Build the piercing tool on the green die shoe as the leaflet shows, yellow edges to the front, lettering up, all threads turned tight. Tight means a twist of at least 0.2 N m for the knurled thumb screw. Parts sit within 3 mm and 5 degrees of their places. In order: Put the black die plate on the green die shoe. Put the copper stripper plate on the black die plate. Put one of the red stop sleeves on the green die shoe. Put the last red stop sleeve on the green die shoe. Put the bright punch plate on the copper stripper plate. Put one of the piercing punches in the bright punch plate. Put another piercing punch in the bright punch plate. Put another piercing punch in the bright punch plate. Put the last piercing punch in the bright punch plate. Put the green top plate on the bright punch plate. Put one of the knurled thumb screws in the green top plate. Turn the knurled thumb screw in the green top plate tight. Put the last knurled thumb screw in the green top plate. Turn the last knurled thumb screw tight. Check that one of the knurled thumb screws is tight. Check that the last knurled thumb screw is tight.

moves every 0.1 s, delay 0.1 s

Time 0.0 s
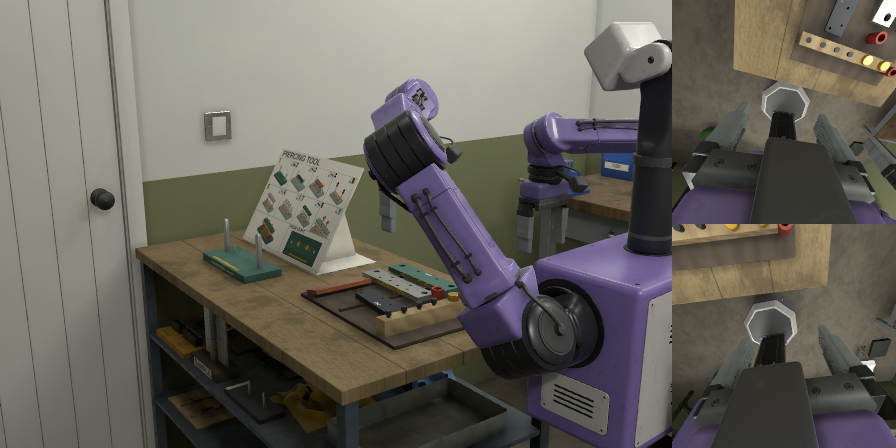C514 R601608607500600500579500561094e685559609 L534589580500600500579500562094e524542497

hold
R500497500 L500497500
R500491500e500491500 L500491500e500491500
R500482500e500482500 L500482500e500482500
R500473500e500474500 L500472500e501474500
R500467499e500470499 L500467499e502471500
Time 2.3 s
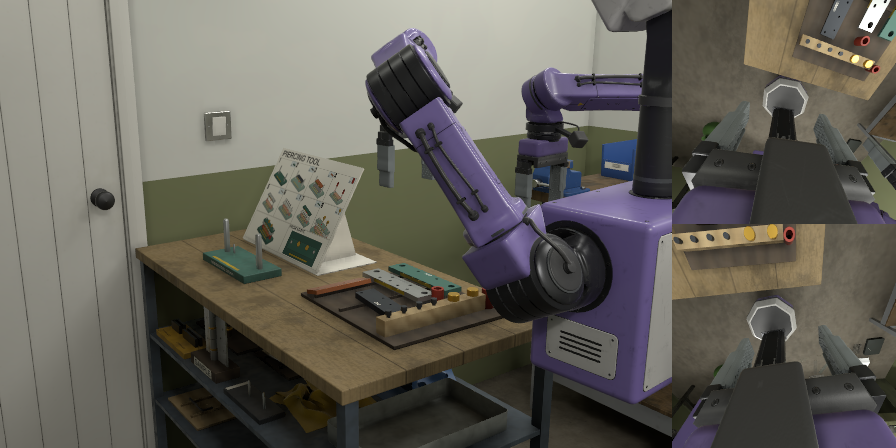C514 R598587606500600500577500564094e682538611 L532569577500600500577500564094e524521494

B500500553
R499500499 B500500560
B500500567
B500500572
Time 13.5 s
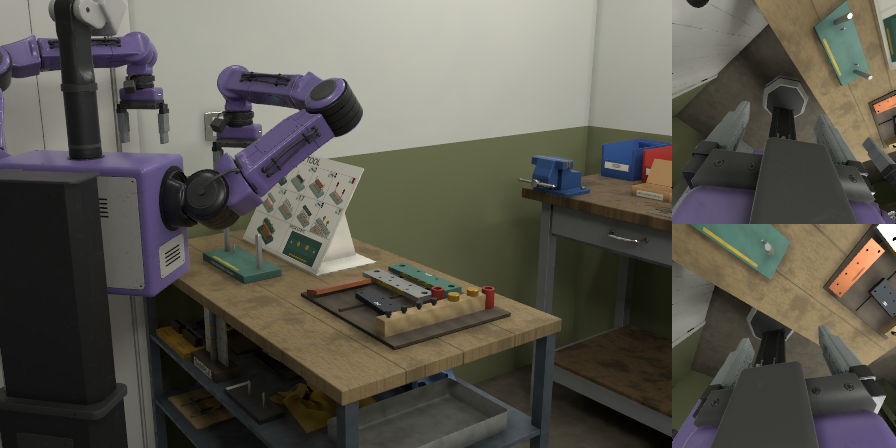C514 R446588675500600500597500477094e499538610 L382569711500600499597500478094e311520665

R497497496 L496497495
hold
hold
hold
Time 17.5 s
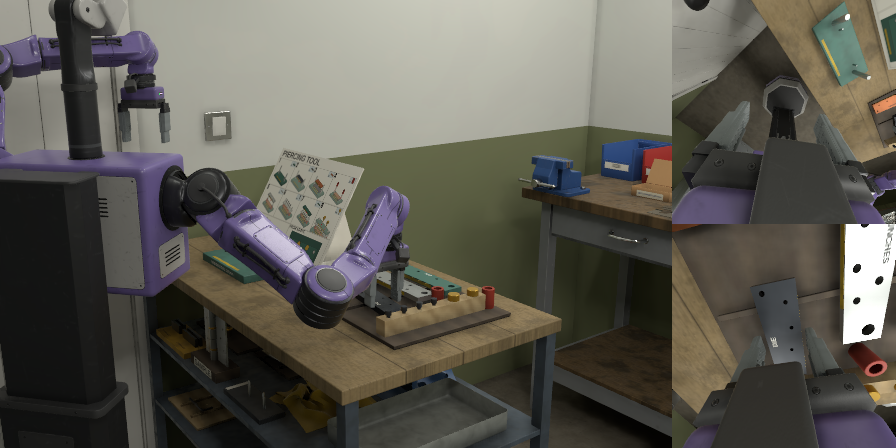C514 R525649639496600506586500551059e494616562 L382569710500600500597500477094e311520666

hold
hold
hold
R500500500500500500460
R500500500500500500460
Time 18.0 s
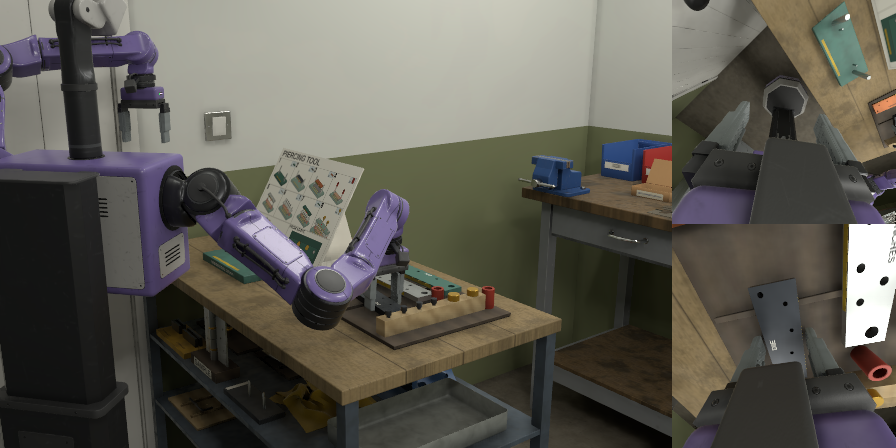C514 R525651639496600506586500551059e494617562 L382569710500600500597500477094e311520666

R500500500500500500460
R500500500500500500490
R500498500500500500490
R500488500500500500490
R500473500
R499450501500499499500e518470500
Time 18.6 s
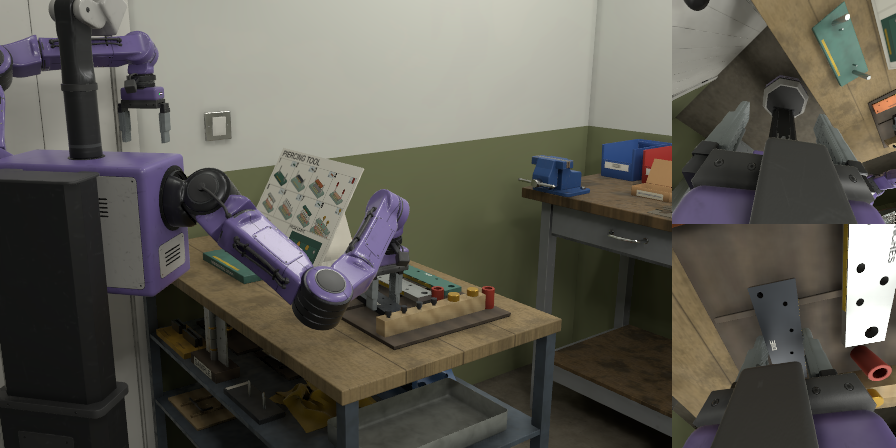C514 R525651639496600506586500551050e494616562 L382569710500600500597500477094e311521666

R495432503500497499500e523461503
R488421511500489499500
R479424520500480498500
R470440530500470498500
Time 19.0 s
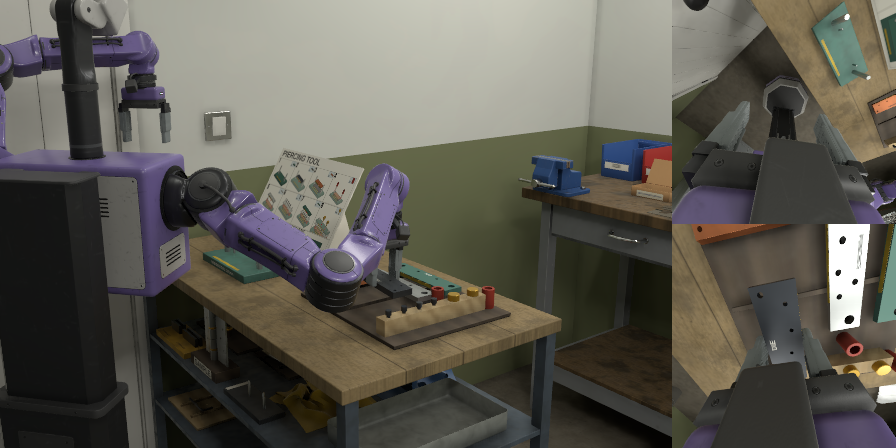C514 R524634640496600506584500554050e500606562 L382569710500600500597500477094e311520666

R462459537501462497500
R457476541501457497500
R454487542501454497500
R453493542501453497500
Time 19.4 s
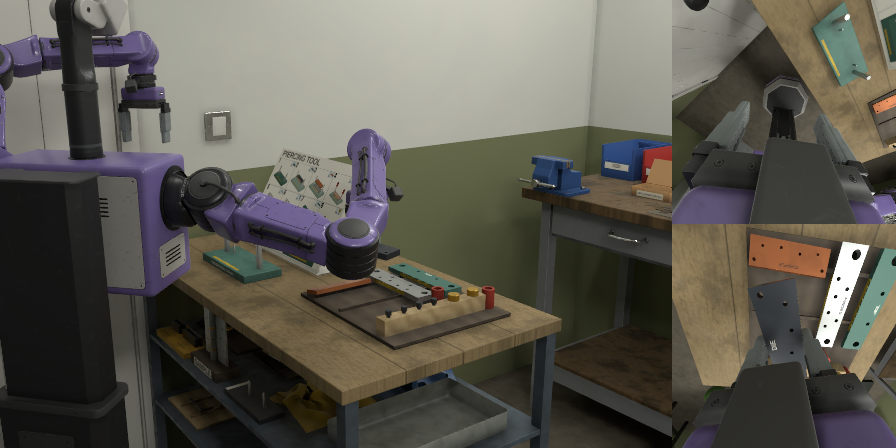C514 R516620648497600505564498576050e507595570 L382569710500600500597500477094e311520666

R453496543501453498500
R453496543501453498500
R453497543501453498500
R453497543501453497500
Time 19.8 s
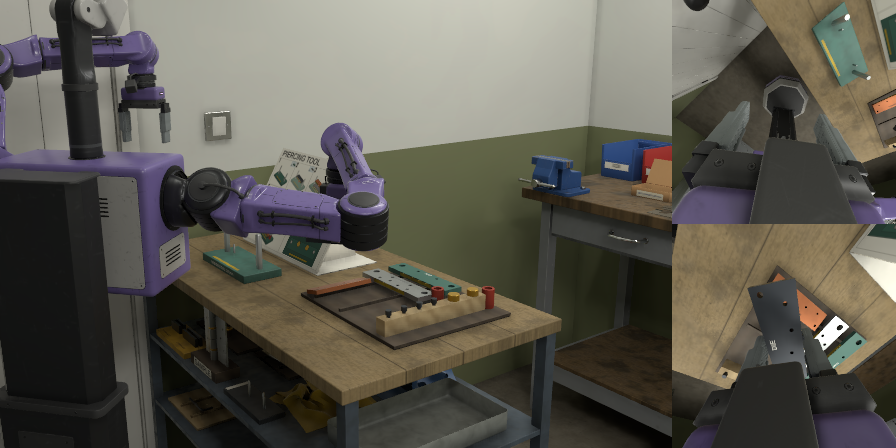C514 R500618664497600504513497599050e512584581 L382569710500600500597500477094e311520666

R453497543501453497500
R453497544501453498500
R453496544501453498500
R453496544501453499500
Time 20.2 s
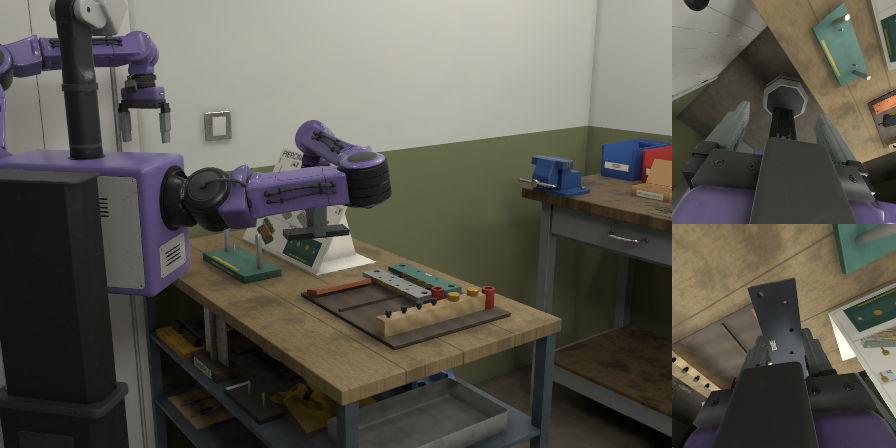C514 R486618677498600502463497593050e513568596 L382569710500600500597500477094e311520666

R453496544501453499500
R453497544501453499500
R452497544501453499500
R452497544501453499500
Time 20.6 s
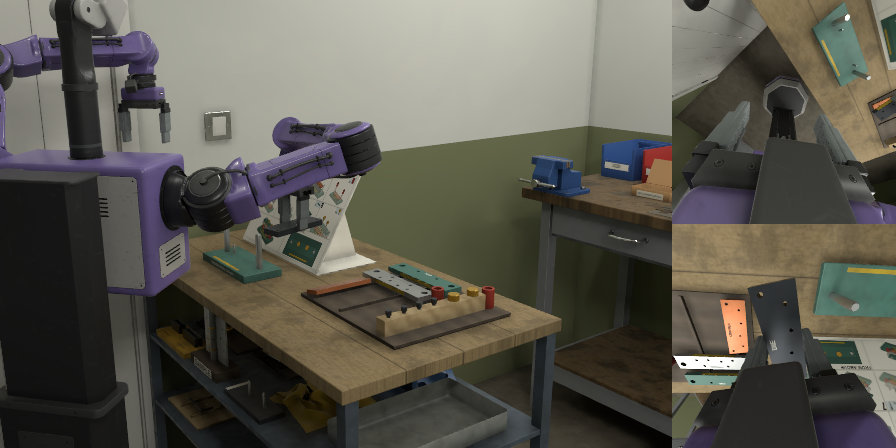C514 R472618691499600501422498563050e508557614 L382569711500600500597500477094e311520666

R452496544500453499500
R452496544500453499500e470501554
R452497544500453499500e467505553
R452497543500453500500
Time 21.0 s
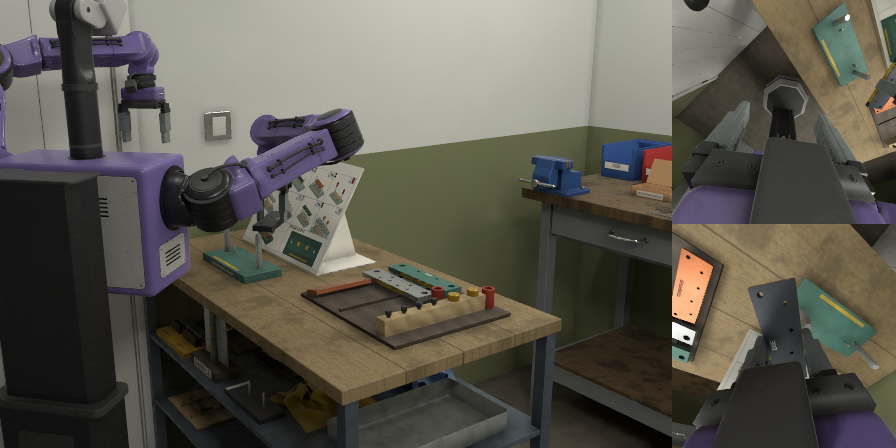C514 R459618702499600500403499524050e499554632 L382569711500600500597500477094e311520666

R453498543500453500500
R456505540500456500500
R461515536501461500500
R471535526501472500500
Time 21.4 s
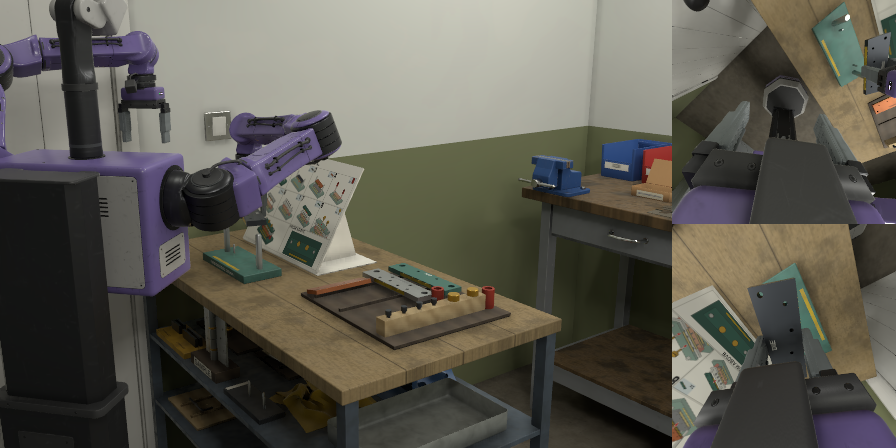C514 R443619718500600499405500468050e488557647 L382569711500600500597500477094e311520666

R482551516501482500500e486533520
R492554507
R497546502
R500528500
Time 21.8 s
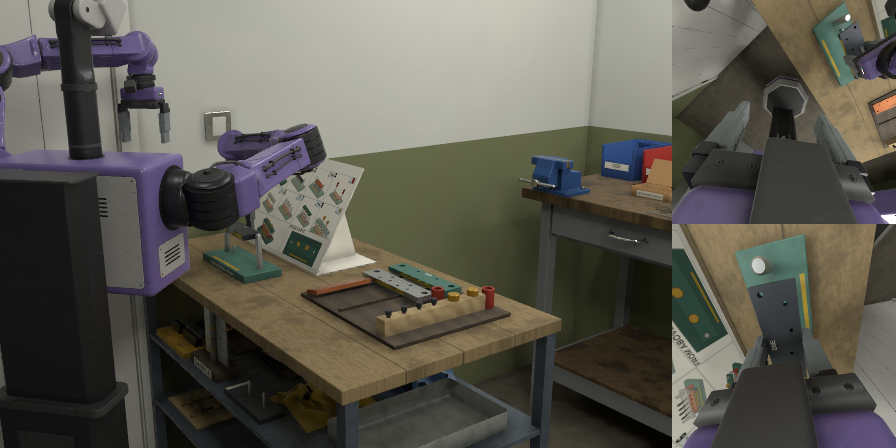C514 R435633724501600499417500445050e481566655 L382569711500600500597500477094e311521666

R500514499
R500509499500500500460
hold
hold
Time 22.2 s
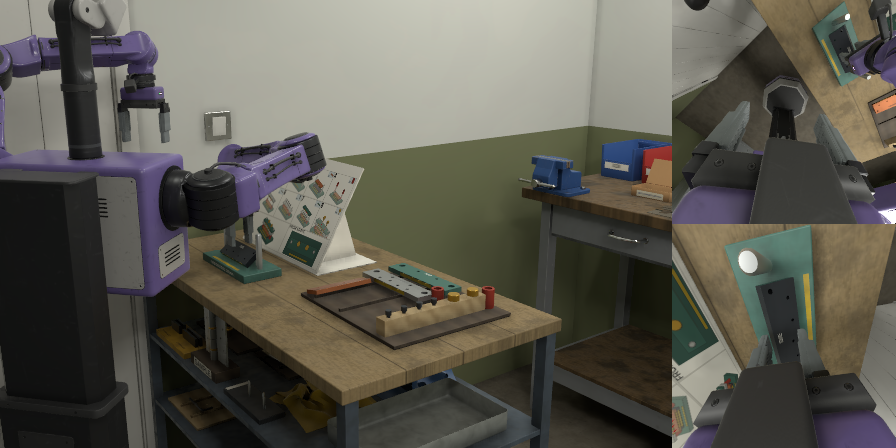C514 R435640724500600500417500444025e481569656 L382569710500600500597500477094e311520666

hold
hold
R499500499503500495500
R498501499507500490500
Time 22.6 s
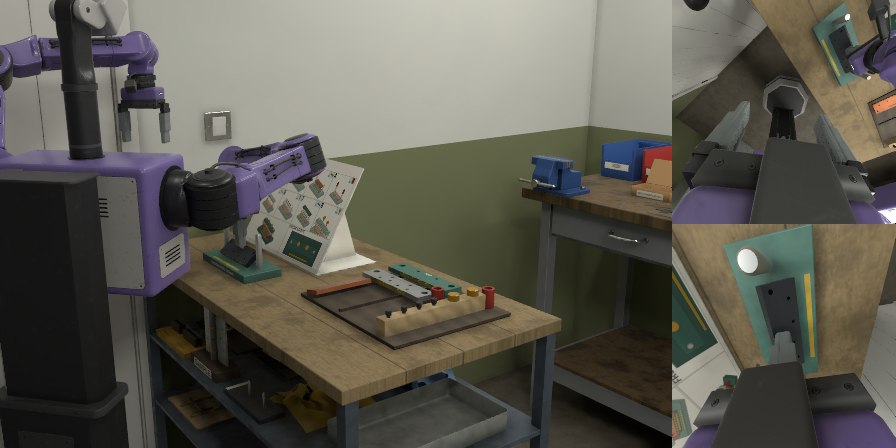C514 R435640724500600500417500444000e481570656 L382569710500600500597500477094e311521666

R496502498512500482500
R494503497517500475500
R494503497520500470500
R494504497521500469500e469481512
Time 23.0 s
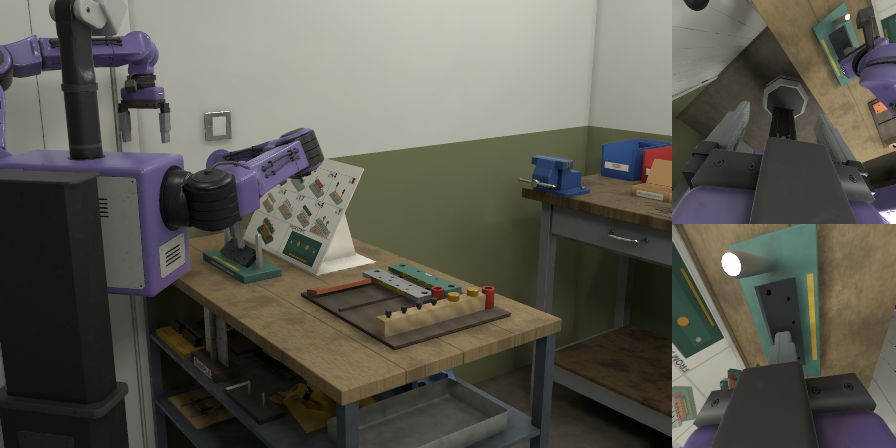C514 R435641724512599507418514445000e479566657 L382569710500600500597500477094e311521666

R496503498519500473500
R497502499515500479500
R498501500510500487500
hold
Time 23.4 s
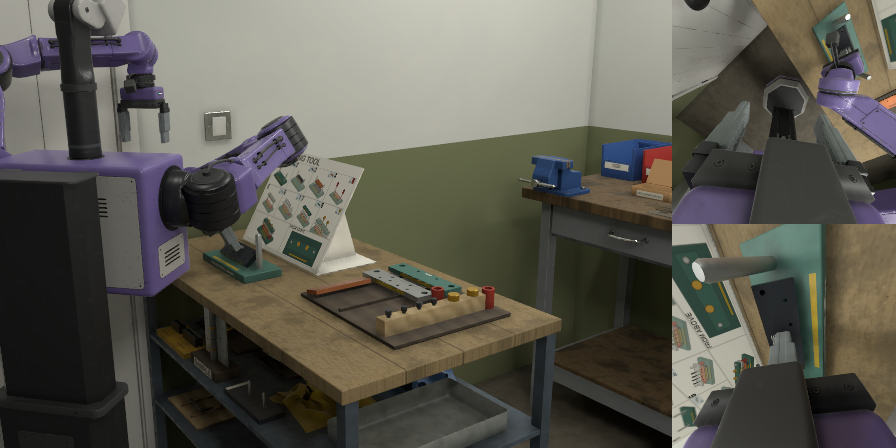C514 R433642723544585529429552453000e470561660 L382569710500600500597500477094e311520666

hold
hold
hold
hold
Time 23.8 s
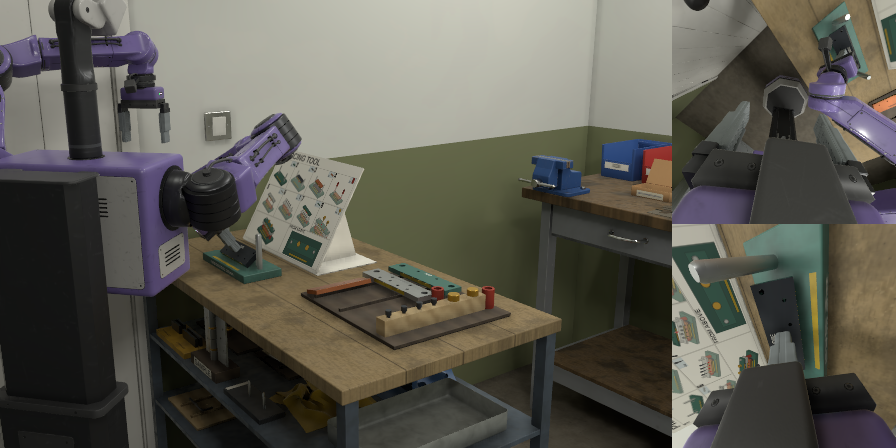C514 R433642723549581533433559455000e467560661 L382569710500600500597500477094e311520666

R500499499500500500540
R500499499500500500540
R500500499500500500540
R500500500500500500514
hold
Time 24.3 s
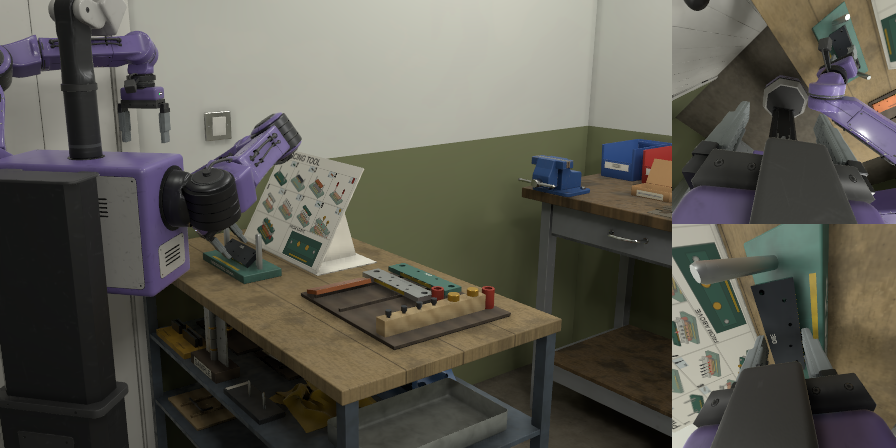C514 R433642723549581533433559455050e467560661 L382569710500600500597500477094e311520666

hold
R502502501
R504505502
R506508502
R506509503499500501500
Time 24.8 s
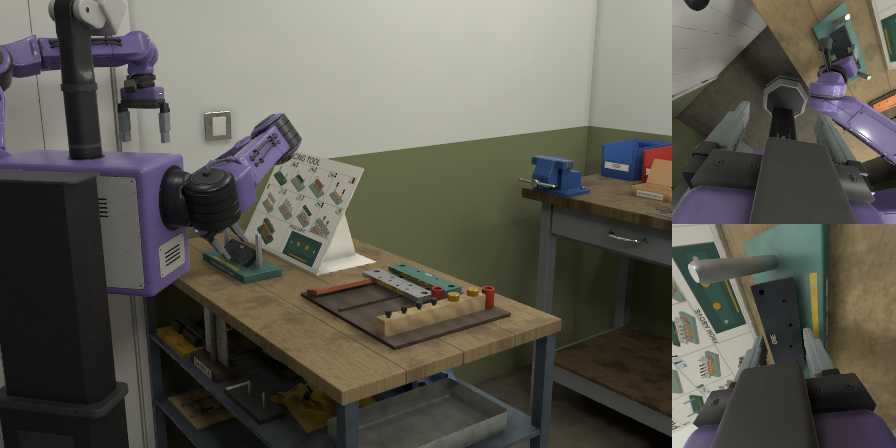C514 R433643723549581533433559455054e467560661 L382569710500600500597500477094e311520666

R505508503
hold
hold
hold
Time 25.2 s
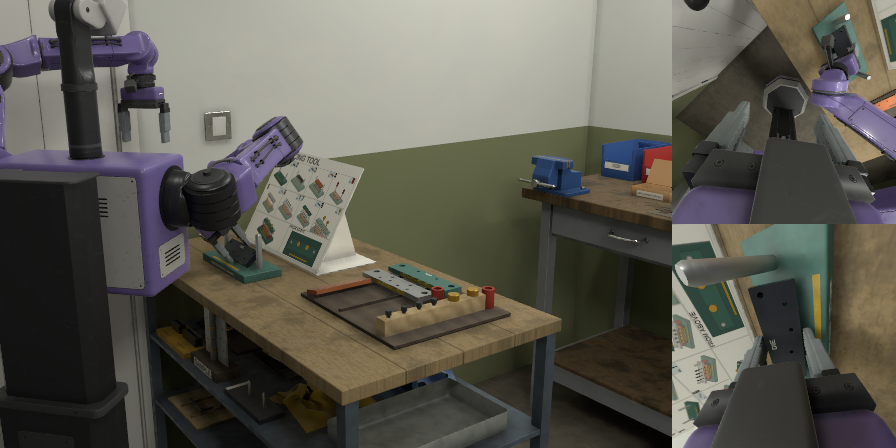C514 R435645724548582532432558454053e468561661 L382569710500600500597500477094e311520666

hold
hold
R502502501501500499460
R502502501501500499460
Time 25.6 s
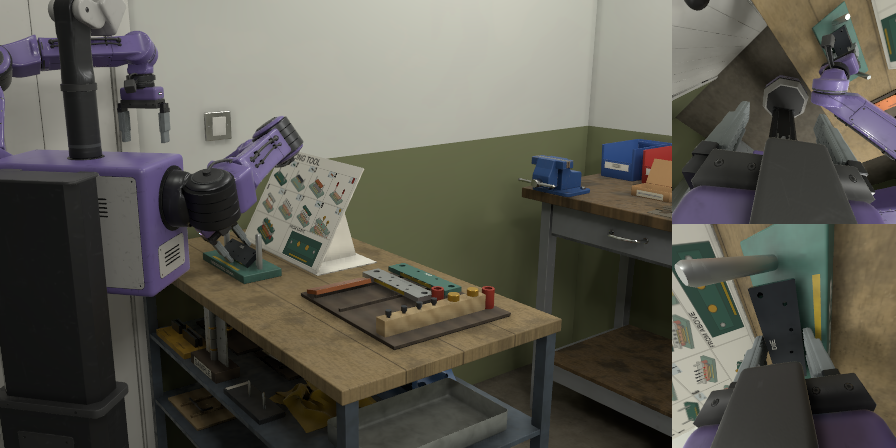C514 R435645724548582532432557454053e468562661 L382569710500600500597500477094e311520666

R501502500501500500490
R501502500500500500490
R501501500500500501490
R501500500499500502500
R501499500497500505500
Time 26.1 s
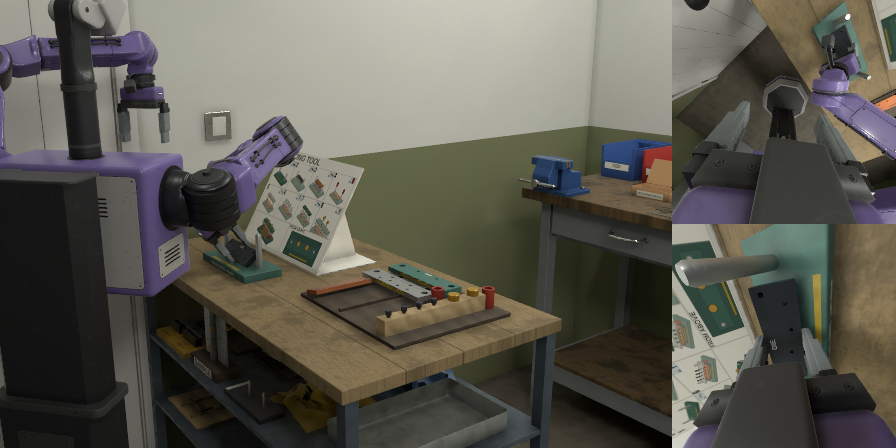C514 R435645724548582532432558454050e468561661 L382569710500600500597500477094e311521666

R501498500494500509500
R501498500491500514500e519507493
R501497500488500517500
R501496500487500520500
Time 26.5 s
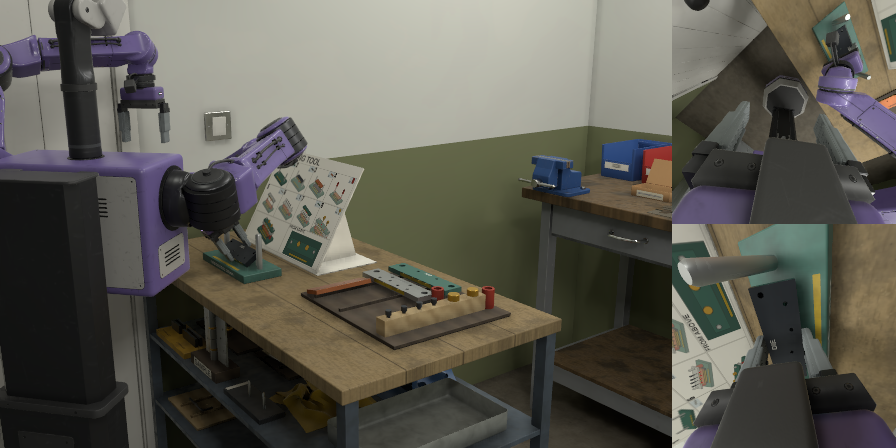C514 R435645724541587528428550452050e471562660 L382569710500600500597500477094e311521666

R501496500486500521500
R501496500486500522500
R501496500486500521500e516517494
R501496500488500519500
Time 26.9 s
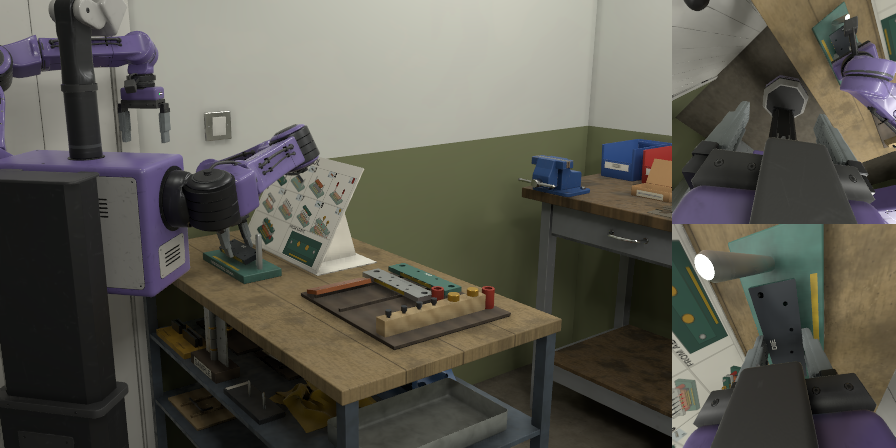C514 R435644724520597513420524446050e478566657 L382569711500600500597500477094e311521666

R501496500490500516500
R501496500493500512500
R501498500
R500502499498501503500
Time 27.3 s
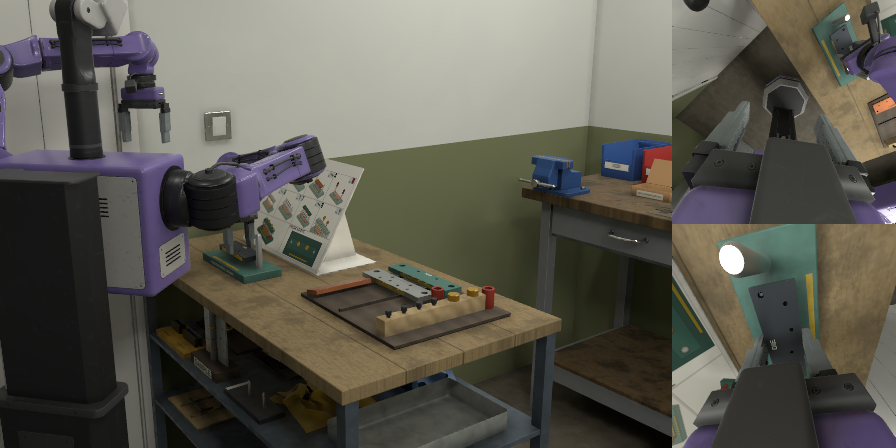C514 R435644724501600501417502444050e481571656 L382569711500600500597500477094e311521666

R500506499
R500508499
R500508499
R500507499
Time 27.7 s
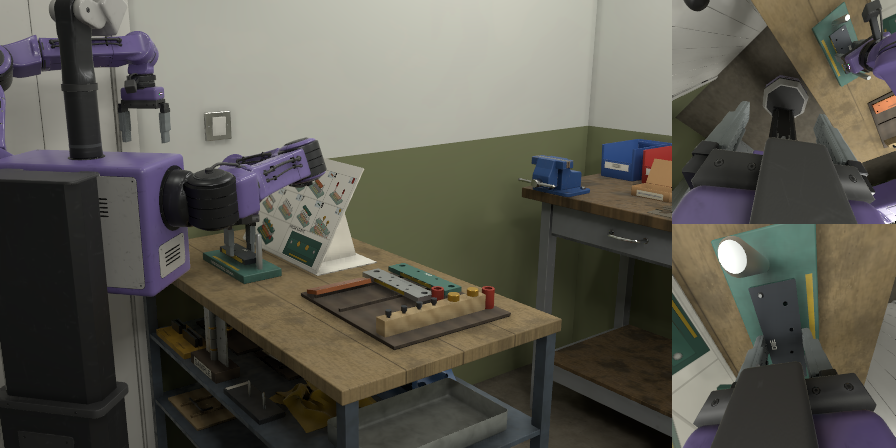C514 R435646724499600499417498444050e481572656 L382569711500600500597500477094e311521666

R500505499
R500503499
hold
hold
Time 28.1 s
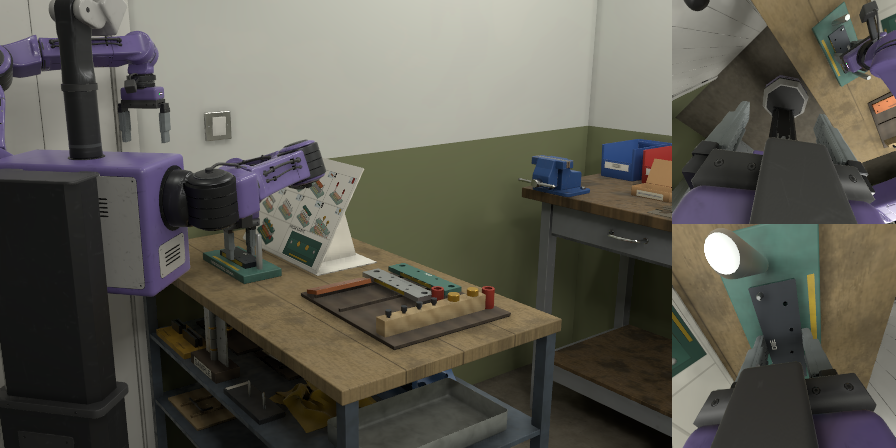C514 R435648724498600499417498444050e481573657 L382569711500600500597500477094e311520666

hold
R500502499500500499512
hold
hold
R500500500
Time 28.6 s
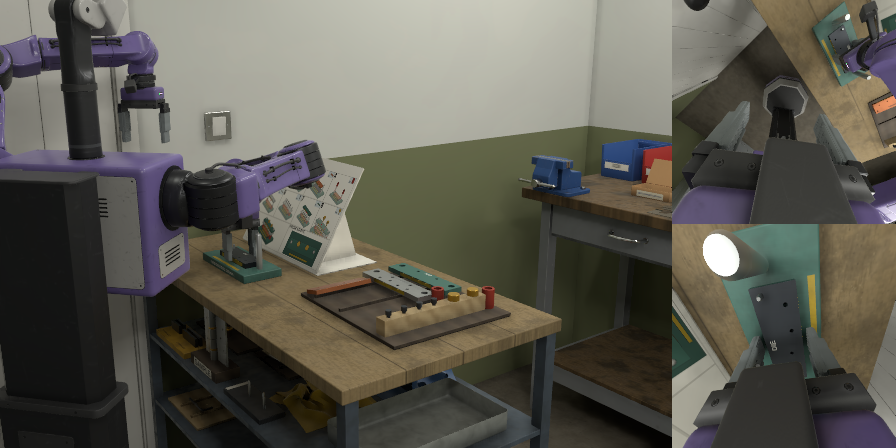C514 R435649724499600499417498444062e481573657 L382569710500600500597500477094e311521666

R500498500
R500488500
R501475499
R504456497500503500500
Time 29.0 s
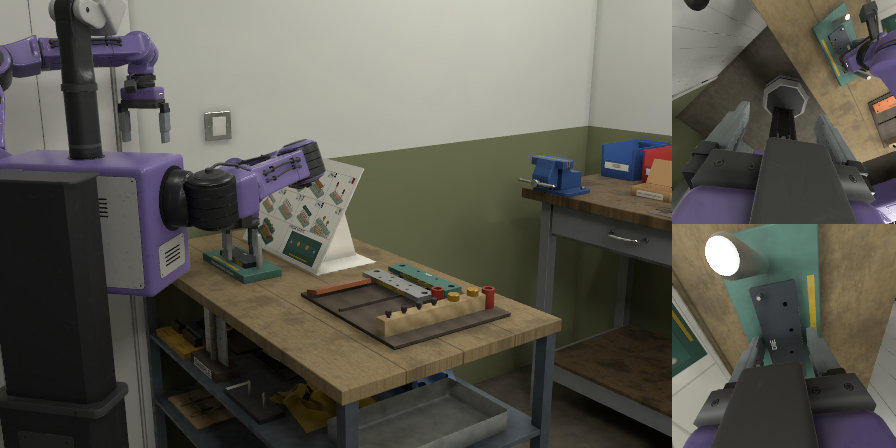C514 R435647724499600499417499444062e481573657 L382569710500600500597500477094e311521666

R508442493500506500500e510473488
R520440484499515499500
R531447474497523498500
R543465466496531497500
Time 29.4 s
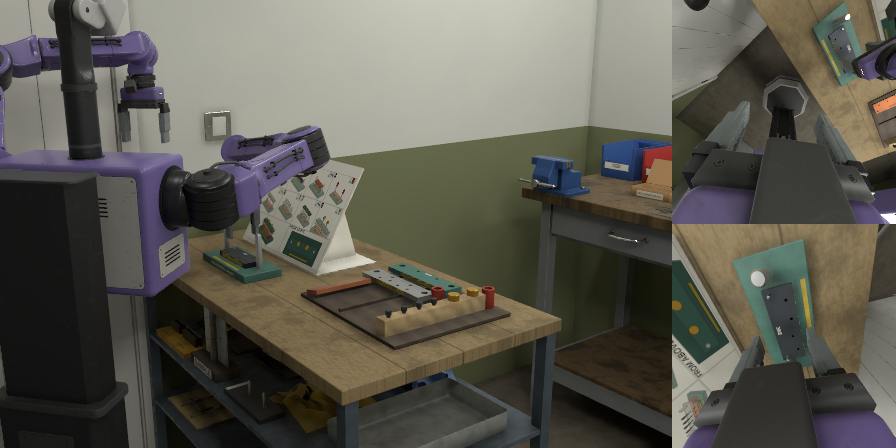C514 R439631722500600499412499452062e484565654 L382569710500600500597500477094e311521666

R549482460496535496500
R553496457496538496500
R554503456496539495500e532493458
R554505456496539495500
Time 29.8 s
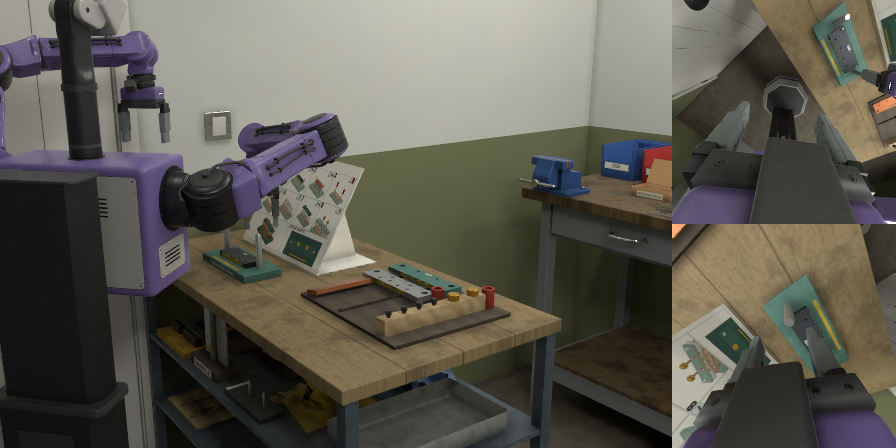C514 R454625710502600496401502487062e493558642 L382569710500600500597500477094e311521666

R554506456496539494500
R555506456497539494500
R555507455497539493500
R554507455498540493500
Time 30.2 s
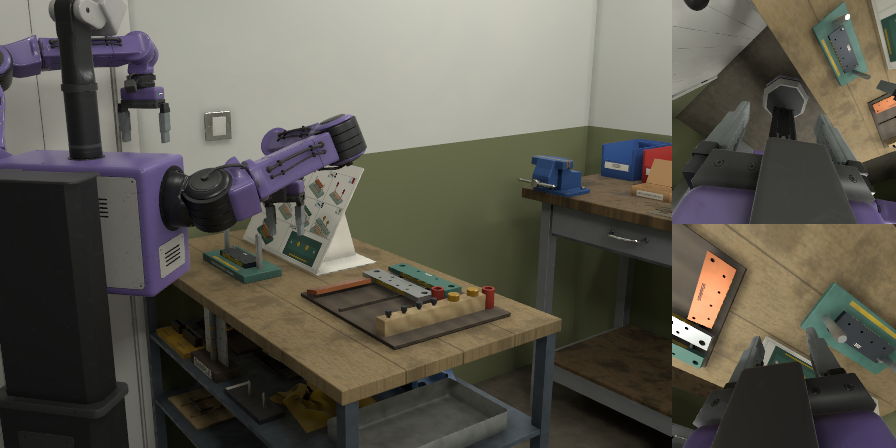C514 R471626697505599491404508528062e502557629 L382569710500600500597500477094e311521666

R554507455498539492500e520511454
R554509456498539492500
R553513457498538492500
R547526462499534492500
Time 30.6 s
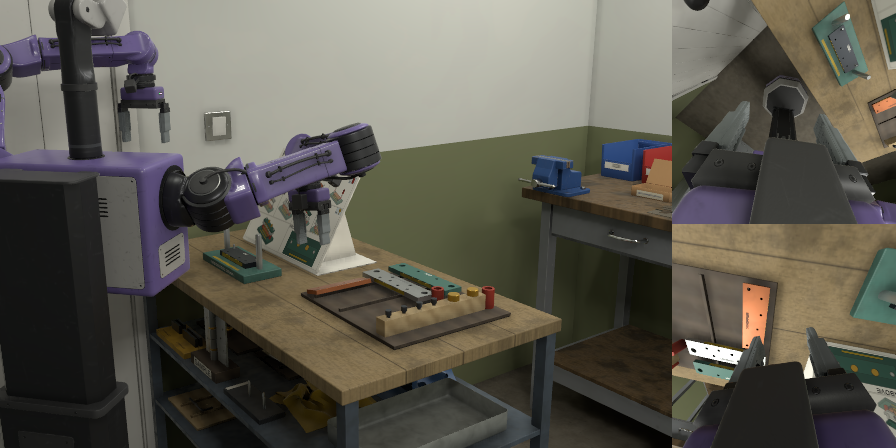C514 R485628685508599487422514560062e509559614 L382569710500600500597500477094e311520666

R539538468499528493500
R526543478499519495500
R515540487
R506527494
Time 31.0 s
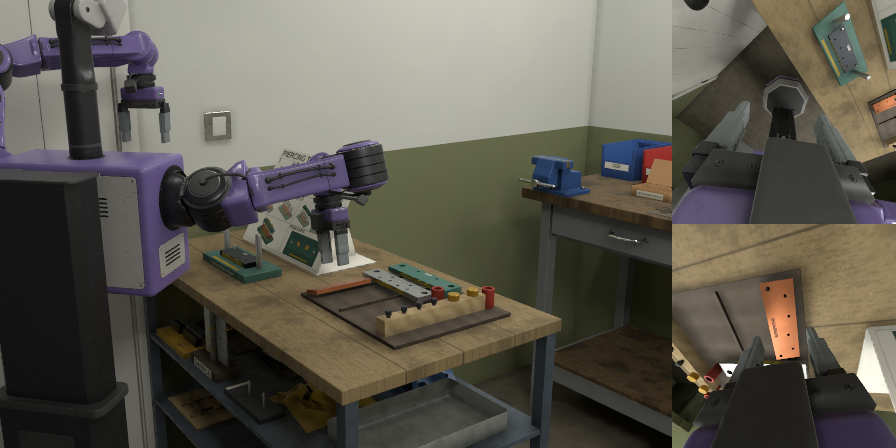C514 R499639674510598483448519583062e512566604 L382569710500600500597500477094e311520666

R502515498
hold
hold
hold
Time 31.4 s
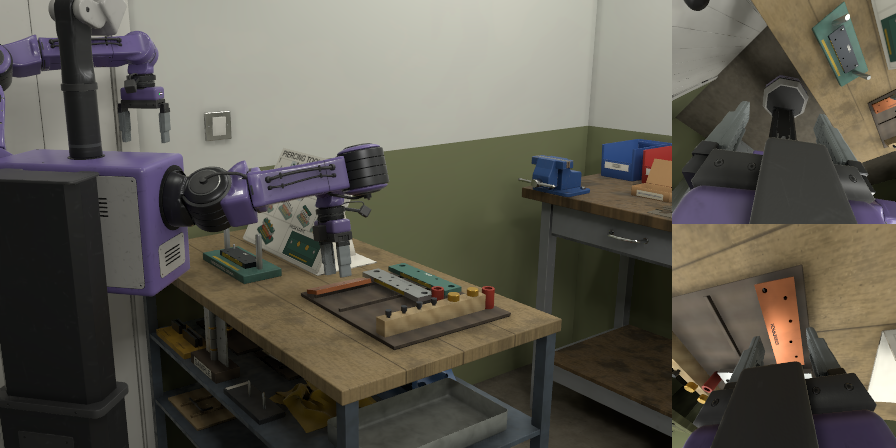C514 R500644673511598483450520584062e513567604 L382569710500600500597500477094e311520666

hold
R500507499500501499493
R501514498
R502519496
R502519496
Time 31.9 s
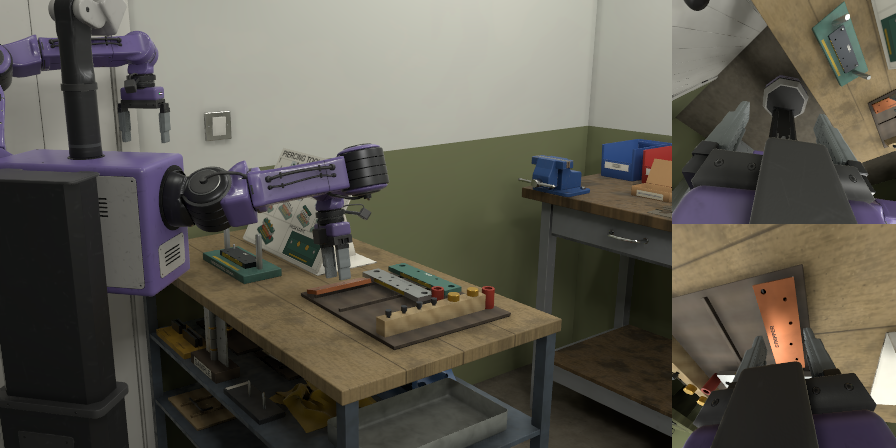C514 R500647673511598483450521584055e513567604 L382569710500600500597500477094e311520666

R502514497
hold
hold
hold
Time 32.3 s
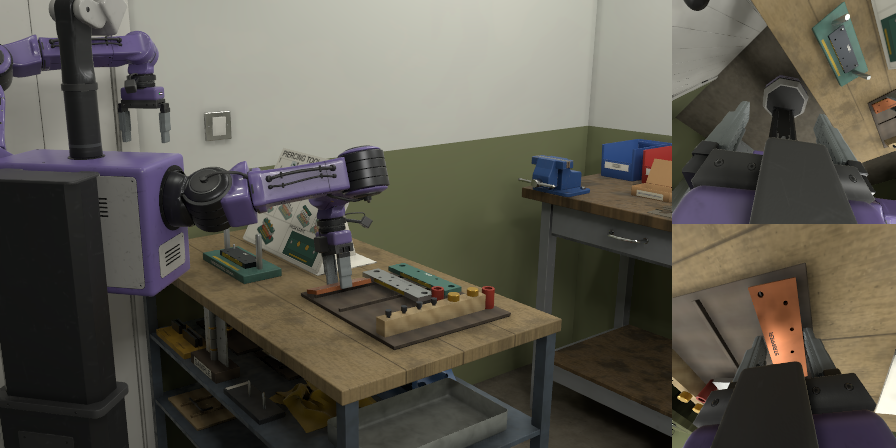C514 R501651672511598483450521584055e513569604 L382569710500600500597500477094e311520666

hold
R500500500501500500460
R500500500501500500460
R500500500500500500460
R500500500500500500490
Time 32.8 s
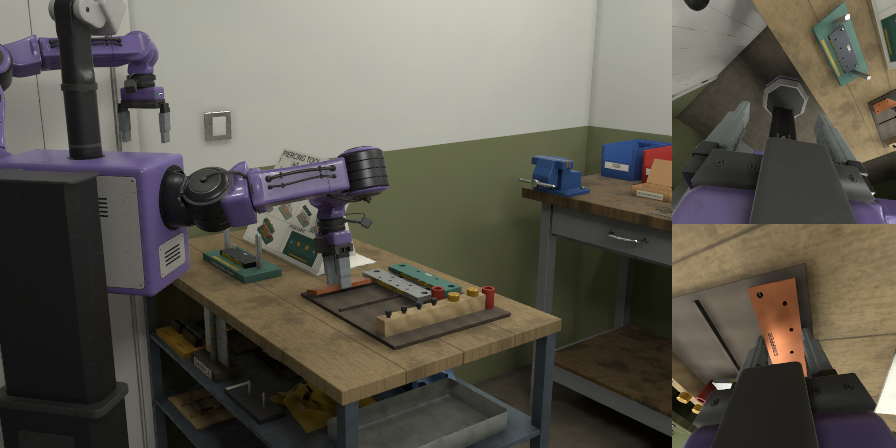C514 R501651672511598483450520584050e513569604 L382569710500600500597500477094e311520666

R500497500500500500490
R500491500500500500490
R500485500
R499480500e501502493
R499481500e501502494
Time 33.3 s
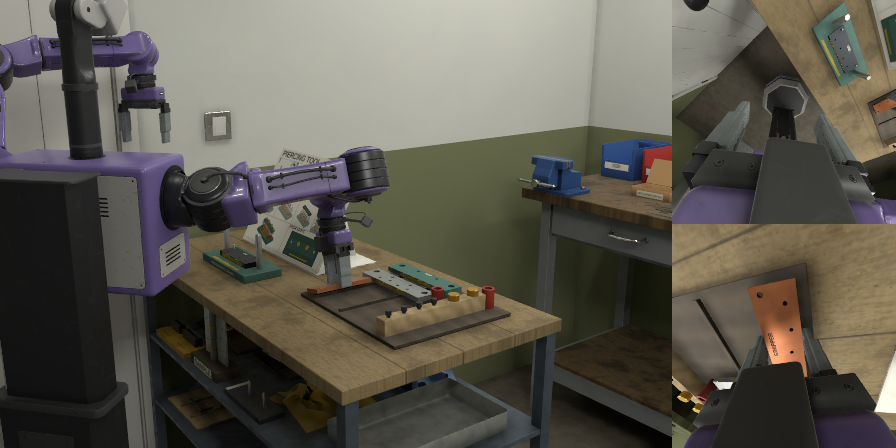C514 R501650672511598483450520584050e513569604 L382569711500600500597500477094e311520666

R499485500e500501498
Re500499499
hold
hold
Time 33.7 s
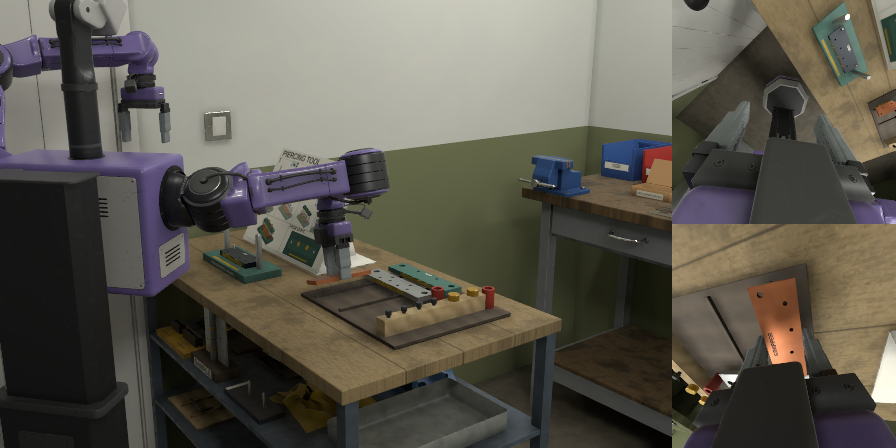C514 R501645672511598483450520584050e513569602 L382569710500600500597500477094e311520666

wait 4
R499498500
hold
hold
R498486499
R498473500
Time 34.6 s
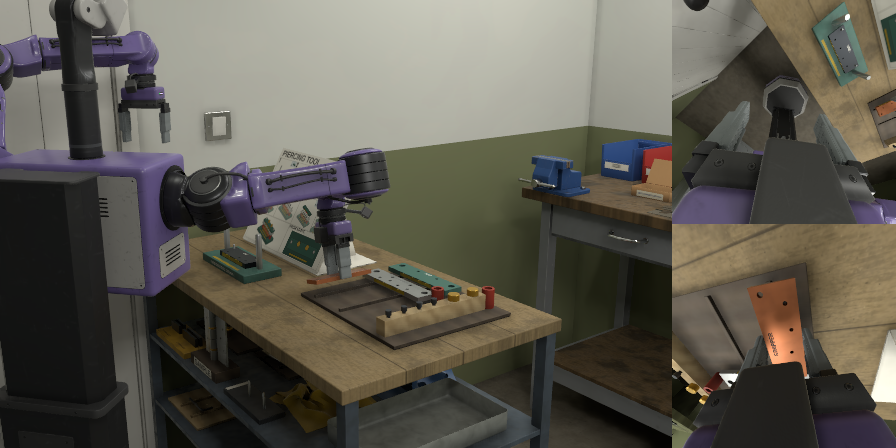C514 R501645672511598483450520584050e513569602 L382569710500600500597500477094e311520666

R495454503500497500500
R489440508500493501500
R478437516500485503500
R467443525500478505500
